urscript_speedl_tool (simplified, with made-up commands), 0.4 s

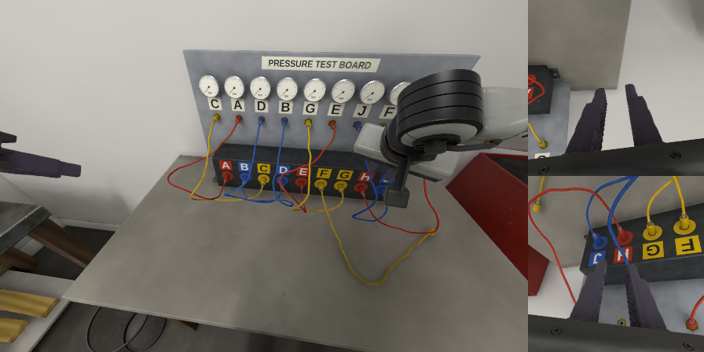R 275 270 314, 38 76 52, -81 0 59, 26. L -394 222 263, -4 77 64, -100 0 -6, 26. Base. Head -4 42. Camera 486, 0 67 74, 100 0 0

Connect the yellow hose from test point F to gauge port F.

right: speedl(in_tool([0.004, -0.185, 0.080, 0.36, 0.00, 0.44]), a=5)
right: rq_move(203)
left: speedl(in_tool([0.000, 0.000, 0.000, 0.00, 0.00, 0.00]), a=5)
left: rq_move(203)
set_base([0.000, 0.000, 0.000])
set_head([0.00, 0.00])
